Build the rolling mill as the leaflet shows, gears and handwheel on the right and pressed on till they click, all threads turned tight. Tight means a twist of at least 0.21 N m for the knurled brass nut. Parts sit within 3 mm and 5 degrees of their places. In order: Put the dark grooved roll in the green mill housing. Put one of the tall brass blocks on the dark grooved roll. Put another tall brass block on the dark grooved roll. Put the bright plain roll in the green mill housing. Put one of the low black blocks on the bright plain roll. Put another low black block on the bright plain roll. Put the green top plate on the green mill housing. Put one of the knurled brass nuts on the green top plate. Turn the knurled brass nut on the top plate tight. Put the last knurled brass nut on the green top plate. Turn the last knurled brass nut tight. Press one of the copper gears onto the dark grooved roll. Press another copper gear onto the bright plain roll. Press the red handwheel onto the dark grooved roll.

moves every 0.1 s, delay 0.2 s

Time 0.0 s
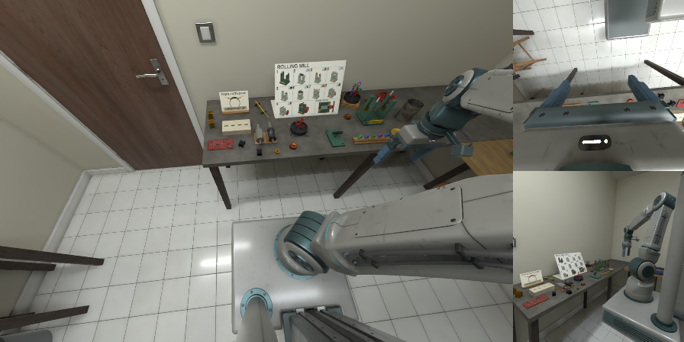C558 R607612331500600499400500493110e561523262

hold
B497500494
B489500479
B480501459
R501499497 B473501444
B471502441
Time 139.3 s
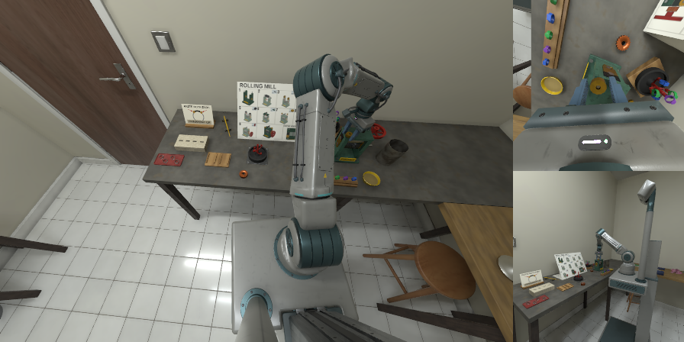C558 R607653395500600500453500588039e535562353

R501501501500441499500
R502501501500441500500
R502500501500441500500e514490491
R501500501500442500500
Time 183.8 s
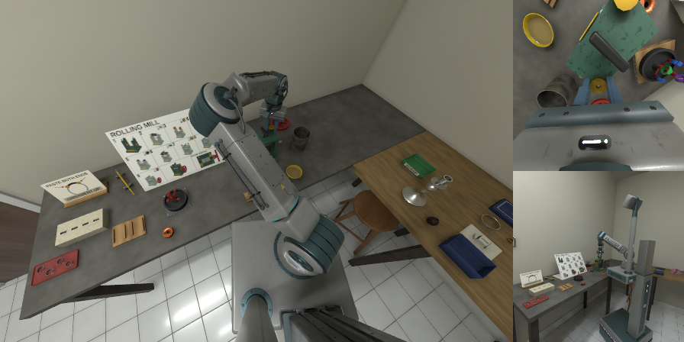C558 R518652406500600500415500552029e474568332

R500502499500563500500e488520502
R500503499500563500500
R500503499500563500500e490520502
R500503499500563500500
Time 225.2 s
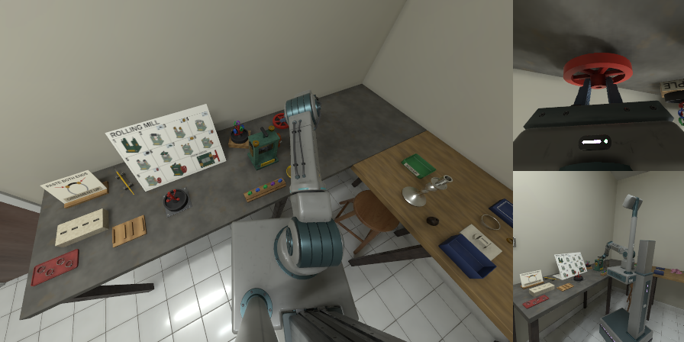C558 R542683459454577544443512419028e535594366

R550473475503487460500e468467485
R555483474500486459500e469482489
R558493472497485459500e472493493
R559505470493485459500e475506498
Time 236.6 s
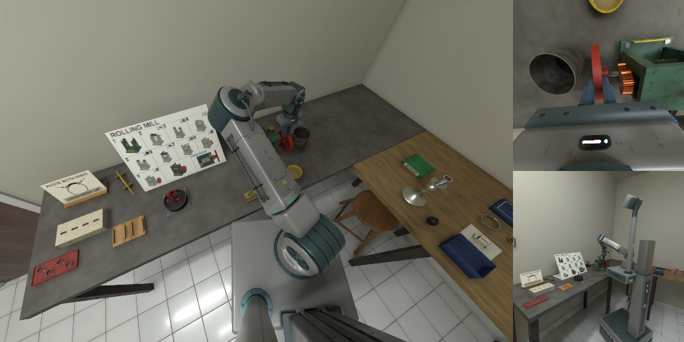C558 R537663407501600501410502457014e481575343

hold
R496497499
hold
hold
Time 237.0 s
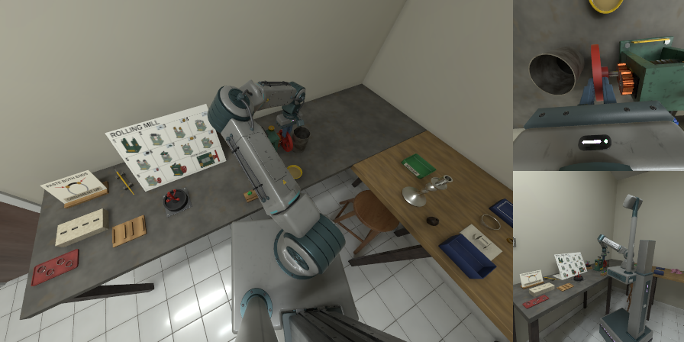C558 R537663407501600501410502457014e482575343

hold
hold
R501499500
hold
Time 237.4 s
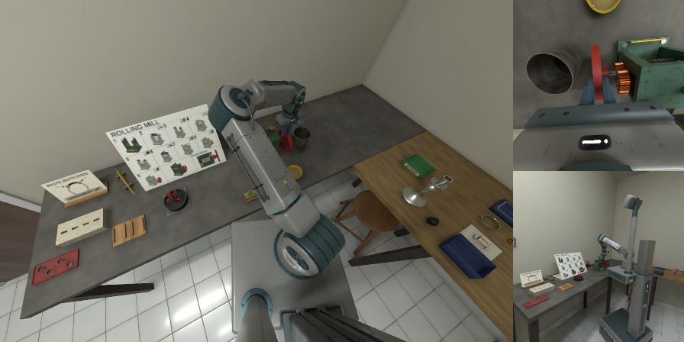C558 R537663407500600500410500457014e482574343

hold
R501499500
hold
R501500500
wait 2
R500500499
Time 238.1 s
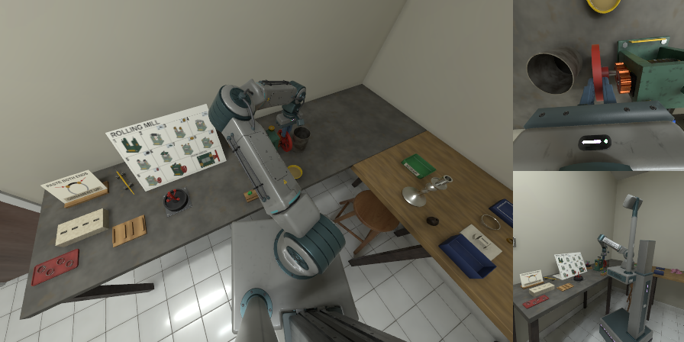C558 R537663407500600500410500457014e483574343

R499499499
R498499498e496504499
Re496504499
R498500498
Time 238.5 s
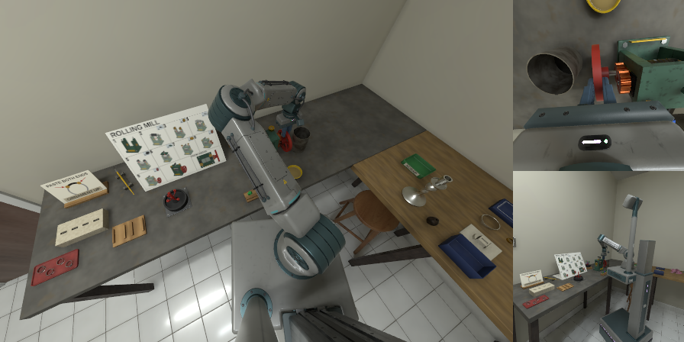C558 R537663407500600500410500457014e482574343

hold
R499499499
hold
hold
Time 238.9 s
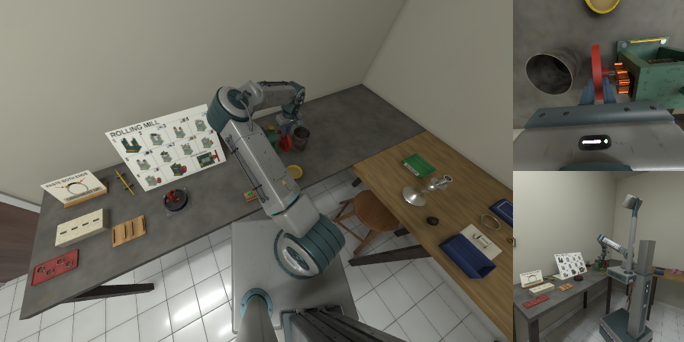C558 R536663407500600501410500457014e481575343

hold
R499499499
R498499498
R497499498
R498499498
hold
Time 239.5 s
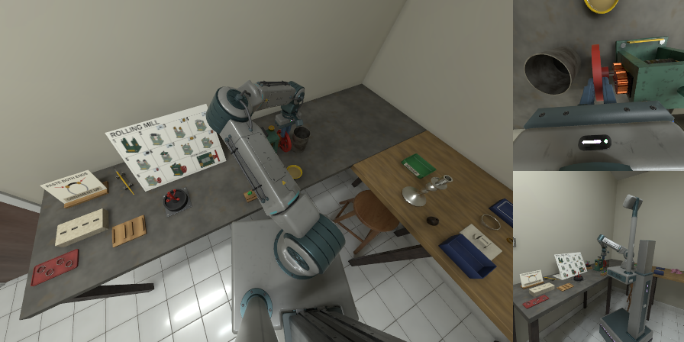C558 R536663406500600500410500457014e481575342

hold
R500500499499500500510
R500500499499500500507
hold
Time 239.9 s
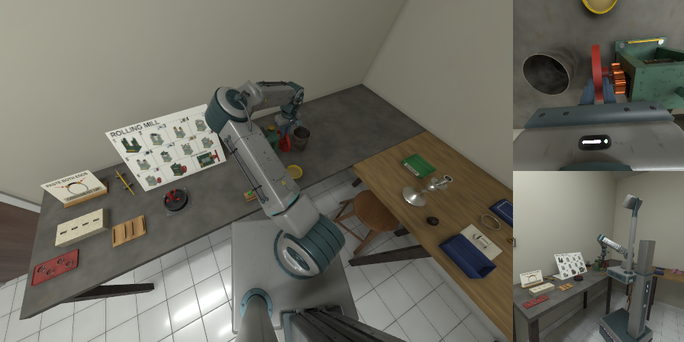C558 R535663406500600500410500457016e480575342

R500497500
R500493500
R500487501500497500500
R502482501500494501500
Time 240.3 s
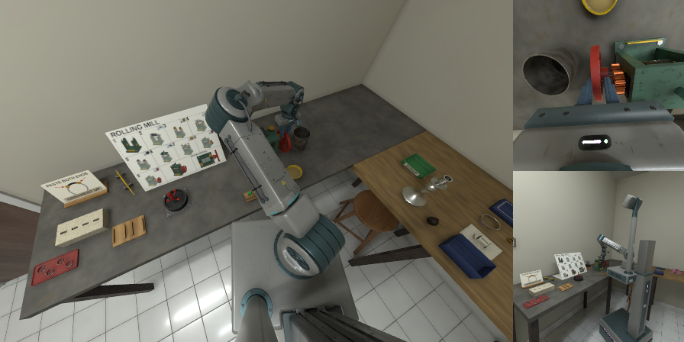C558 R535662406500600499410500457021e481574342

R505478502500487502500
R508478503500480502500e513486501
R509483505500471503500e516487503
R509489505500465504500e521488506
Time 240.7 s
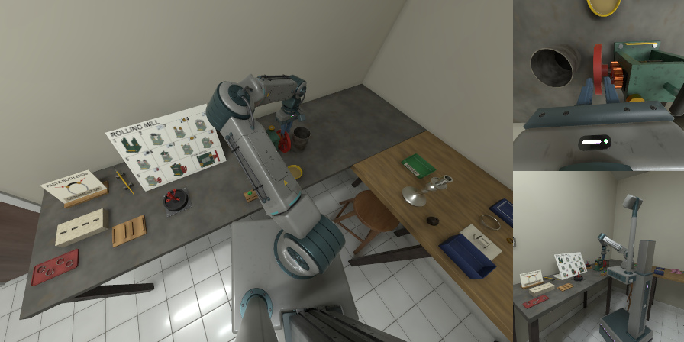C558 R536656407499600499414498448021e483570341

R510498504500461505500e523490507
R509506504501460505500e522494508
R505514503502459505500e520497509
R503519502502459505500e518500510
